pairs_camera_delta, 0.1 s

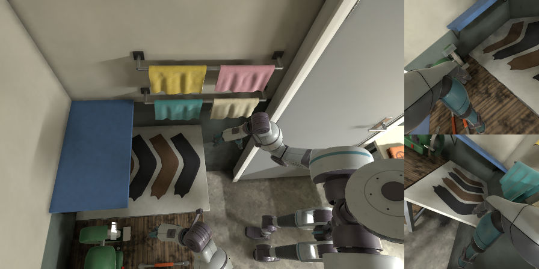R 141 59 1322, -8 48 87, -99 -12 -3, 119, tips 21 -14 152, 30 130 154, 6 130 155. L -146 451 1090, -8 48 87, 99 12 3, 119, tips 21 14 152, 30 -130 154, 6 -130 154. Base. Camera 2227, 8 -48 -87

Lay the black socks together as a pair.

R: position x=+2 y=-1 z=+0 thumb thumb_x=+0 thumb_y=+0 thumb_z=+0 | L: position x=+2 y=-1 z=-1 rotation rx=+0.0 ry=-0.1 rz=+0.1 | base forward=+38 left=+16 turn_left=-1.2
